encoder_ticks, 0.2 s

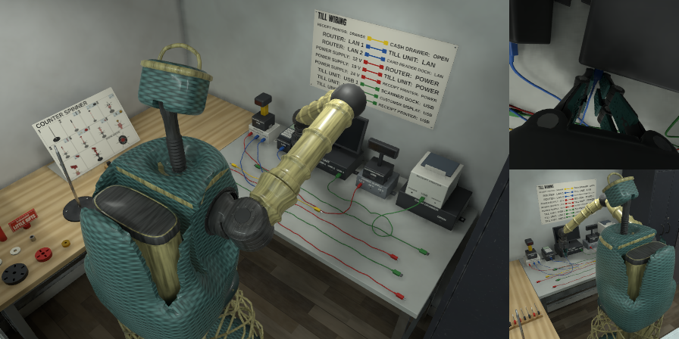R joints 113 9 39 88 -58 -48 61, 802 3 44, 2 0 -100, -10 -100 0, 13. Torso joints 679. Base. Camera -584 -715 1314, 62 44 -65, 56 -83 -3
3329,2153,2490,3044,1386,1501,2744,13,679,0,0,2048

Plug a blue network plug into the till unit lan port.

3329,2154,2491,3044,1386,1500,2738,29,679,0,0,2048
